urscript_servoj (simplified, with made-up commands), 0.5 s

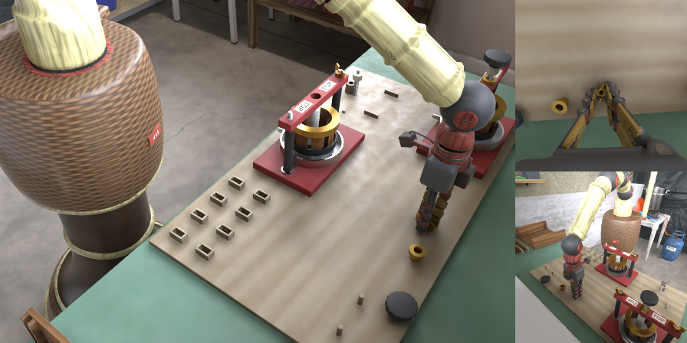R joints 6 63 19 44 1 53 18, 820 -76 794, 0 1 -100, 40 91 1, 17. Torso joints 265. Camera 663 -780 1530, -19 70 -69, 96 26 0
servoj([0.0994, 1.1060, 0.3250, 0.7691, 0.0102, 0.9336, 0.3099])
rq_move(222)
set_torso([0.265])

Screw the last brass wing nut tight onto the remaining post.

servoj([0.0995, 1.0819, 0.3322, 0.7873, 0.0097, 0.9335, 0.2839])
rq_move(236)
